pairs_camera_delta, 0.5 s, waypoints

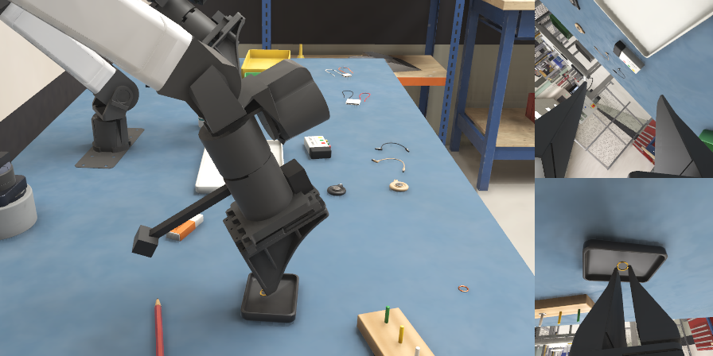R -2 117 660, 40 77 50, -32 -40 86, 11. L -61 -159 1054, 77 64 1, -15 17 97, 75. Camera 1259, 0 -91 -42

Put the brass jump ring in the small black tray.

R: position x=+4 y=+3 z=+3 rotation rx=+0.2 ry=+0.2 rz=-0.5 grip=-2 | L: position x=+0 y=+0 z=+0
